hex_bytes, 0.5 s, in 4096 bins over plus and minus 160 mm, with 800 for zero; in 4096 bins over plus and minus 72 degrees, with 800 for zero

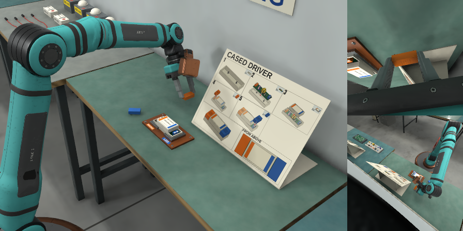R 61 748 1214, 30 87 -40, 80 0 61, 45. Camera 823, 1 58 82, 100 -1 0

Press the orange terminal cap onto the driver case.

79130F8348087FC80CAE1
